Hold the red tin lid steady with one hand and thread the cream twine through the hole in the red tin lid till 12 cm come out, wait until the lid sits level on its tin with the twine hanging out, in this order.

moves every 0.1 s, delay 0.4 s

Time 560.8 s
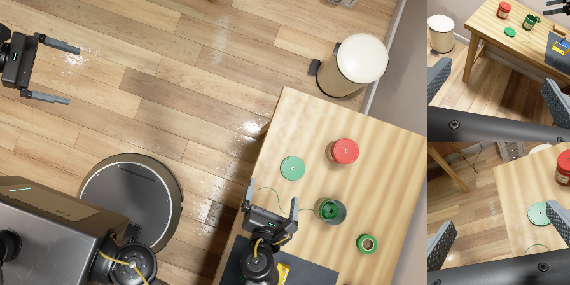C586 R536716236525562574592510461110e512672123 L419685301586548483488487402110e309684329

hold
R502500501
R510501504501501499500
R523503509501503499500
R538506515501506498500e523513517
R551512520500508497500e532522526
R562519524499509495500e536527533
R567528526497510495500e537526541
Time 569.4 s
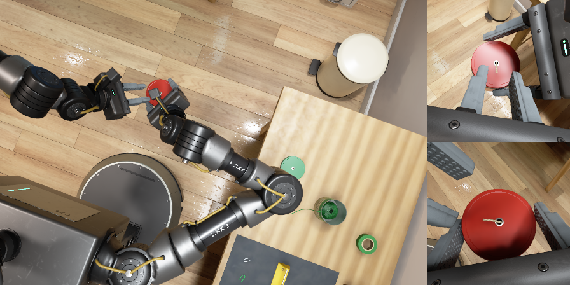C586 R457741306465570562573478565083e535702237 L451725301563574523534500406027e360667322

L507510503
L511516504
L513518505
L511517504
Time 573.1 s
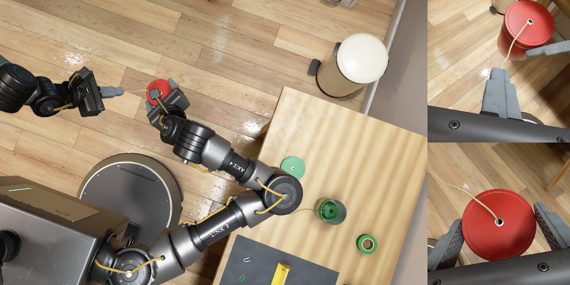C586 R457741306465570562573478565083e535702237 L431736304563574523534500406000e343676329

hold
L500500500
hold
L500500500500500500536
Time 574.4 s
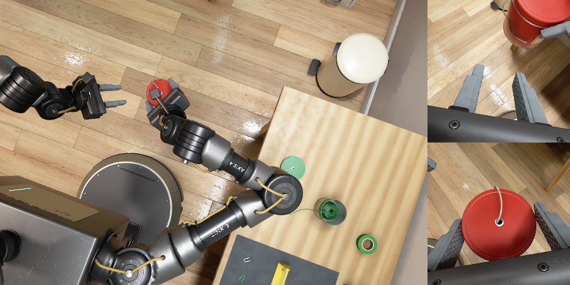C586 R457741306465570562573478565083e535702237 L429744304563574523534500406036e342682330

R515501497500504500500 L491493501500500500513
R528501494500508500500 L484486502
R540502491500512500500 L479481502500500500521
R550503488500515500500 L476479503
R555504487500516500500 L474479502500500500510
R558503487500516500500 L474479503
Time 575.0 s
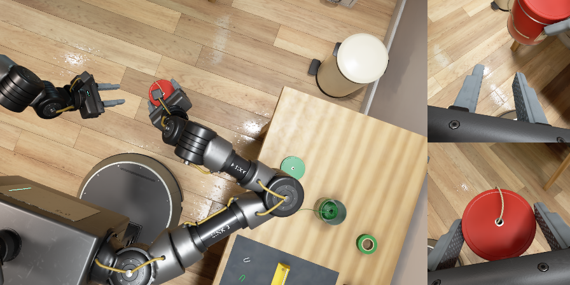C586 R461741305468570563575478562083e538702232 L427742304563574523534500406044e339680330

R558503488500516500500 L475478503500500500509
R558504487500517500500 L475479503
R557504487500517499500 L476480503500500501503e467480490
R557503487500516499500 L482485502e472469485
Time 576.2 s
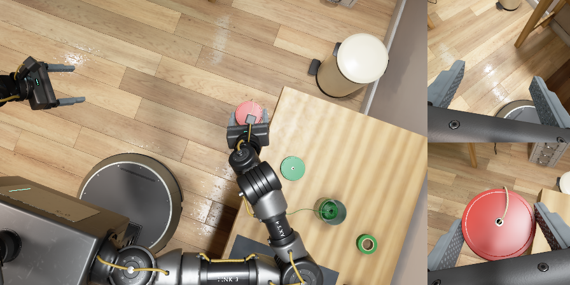C586 R526745290512570570598479504083e546701187 L405724307563574523534500406080e310657321

R557504486500517499500
R556503486500516500500
R556503485500516500500
R557503484500517499500
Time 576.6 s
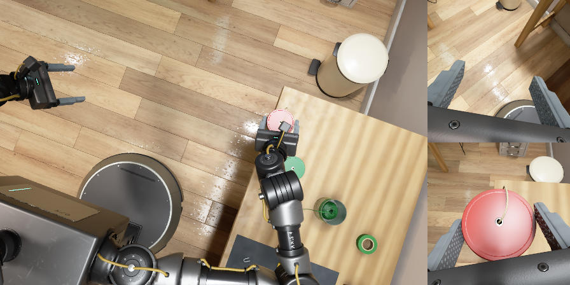C586 R553747284530570565595479479083e545700178 L405724307563574523534500406080e310657321

R556504485500517499500
R555505485500516500500
R551509484500515500500e502500507
R538520483500511499500
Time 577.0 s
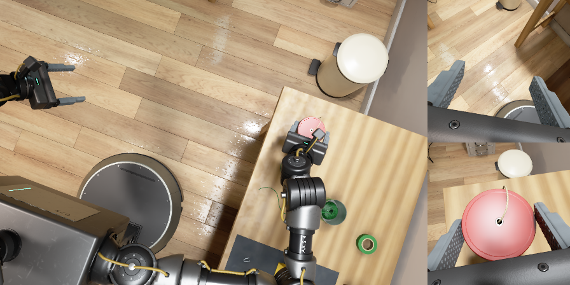C586 R574748278542570557589479460083e545700177 L405724307563574523534500406080e310657321

R524530482500507499500
R510531484
R503524489
R499516494
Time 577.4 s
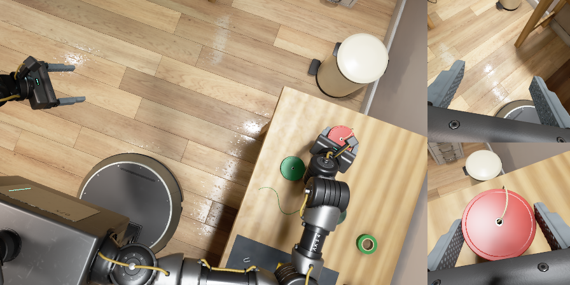C586 R596751272554571546578479441083e546701179 L405724307563574523534500406080e310657321

R499510496
hold
hold
hold
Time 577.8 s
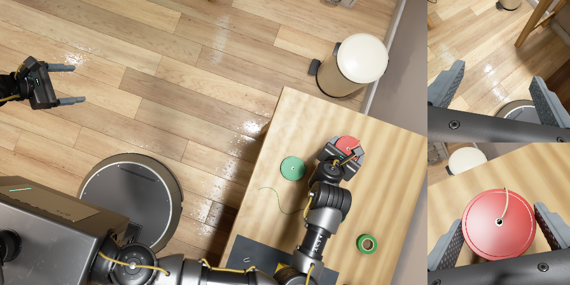C586 R603764265557570543574478436083e545702177 L405724307563574523534500406080e310657321

R499500500
R499500500500500500523
hold
hold
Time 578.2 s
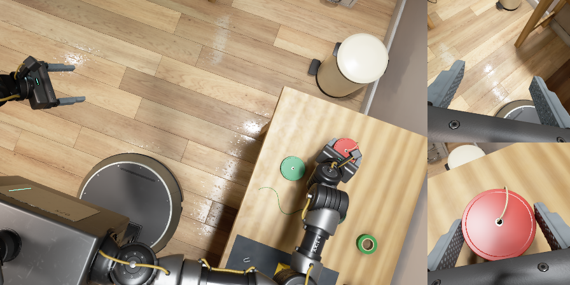C586 R603765264557570543574478437083e545703176 L405724307563574523534500406080e310657321

hold
R500500500
hold
R499498499
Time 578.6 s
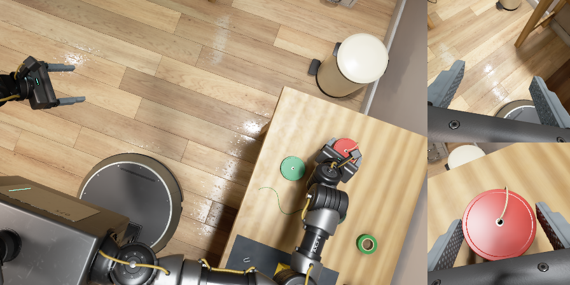C586 R603765265557570543574478437094e545703176 L405724307563574523534500406080e310657321

R496495497
R491487493
R485477489
R482467487
R483458487
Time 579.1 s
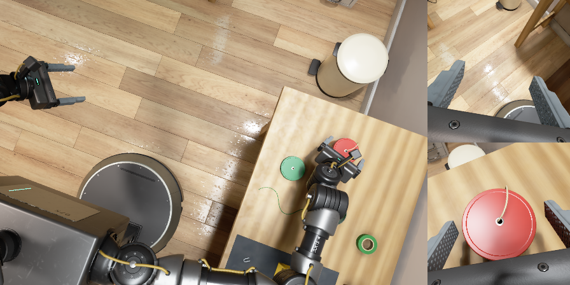C586 R602765264557570543574478437106e545702175 L405724307563574523534500406080e310657321

R486455489
R488456491
R491464493
R493475496
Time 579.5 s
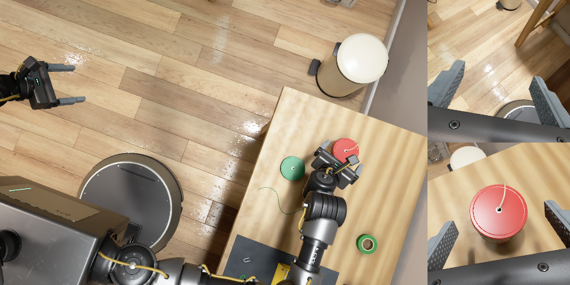C586 R597755260557570543574478437106e544699170 L405724307563574523534500406080e310657321

R496486498
hold
R500498500
hold
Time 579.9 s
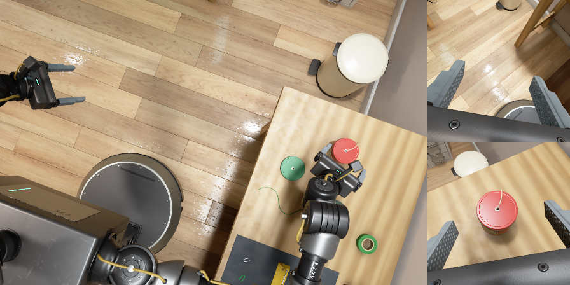C586 R592738256557570543574478437106e543695166 L405724307563574523534500406080e310657321

hold
hold
hold
hold
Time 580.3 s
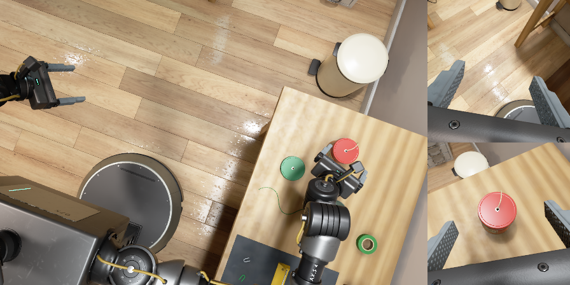C586 R592736256557570543574478437106e543695166 L405724307563574523534500406080e310657321

hold
hold
hold
hold
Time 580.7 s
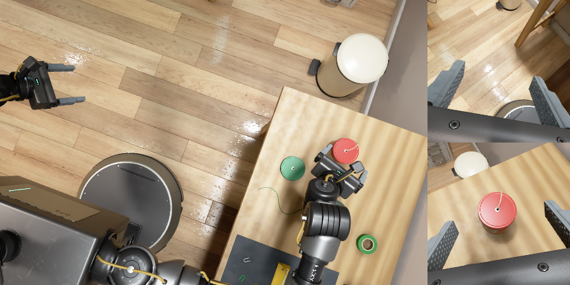C586 R592736256557570543574478437106e543695166 L405724307563574523534500406080e310657321

hold
hold
R500500500
hold
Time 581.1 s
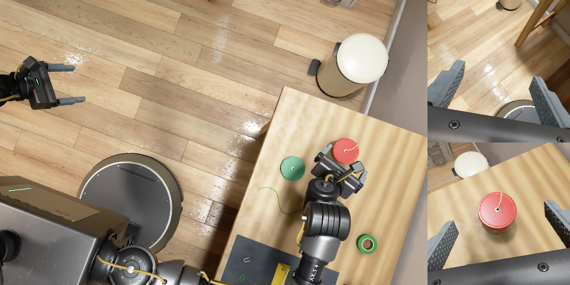C586 R592736256557570543574478437106e543695166 L405724307563574523534500406080e310657321

hold
hold
hold
hold
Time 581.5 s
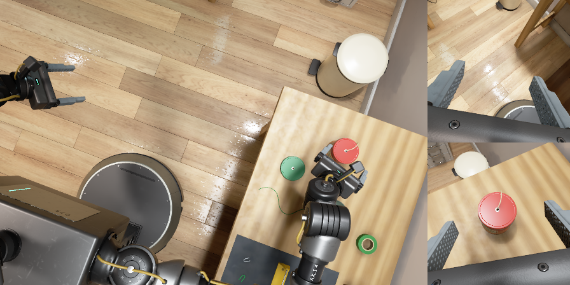C586 R592736256557570543574478437106e543695166 L405724307563574523534500406080e310657321

hold
hold
hold
hold
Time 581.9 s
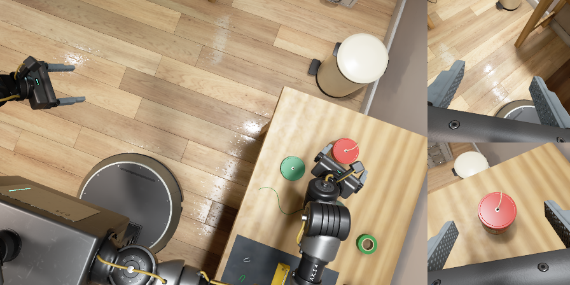C586 R592736256557570543574478437106e543695166 L405724307563574523534500406080e310657321

done
